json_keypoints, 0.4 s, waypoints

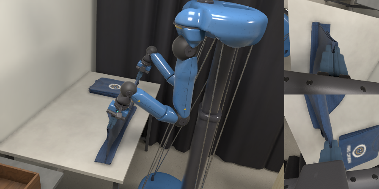R 379 -297 263, 33 1 -94, 94 3 33, 4. L 366 320 256, 33 1 -94, 94 3 33, 4. Base. Camera 62 1271 945, 15 -88 -45, -97 -22 10
{"right": {"points": [339.2, -298.5, 376.3, 367.4, -297.7, 259.0, 390.1, -297.1, 266.9]}, "left": {"points": [326.7, 318.9, 369.6, 377.6, 320.0, 260.3, 354.6, 319.3, 252.3]}, "base": [0.0, 0.0, 0.000]}

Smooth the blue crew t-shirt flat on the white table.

{"right": {"points": [312.6, -298.4, 375.9, 340.3, -297.9, 258.5, 363.9, -297.2, 266.7]}, "left": {"points": [301.5, 318.7, 369.7, 352.3, 320.0, 260.3, 329.1, 319.3, 252.3]}, "base": [0.0, 0.1, 0.000]}
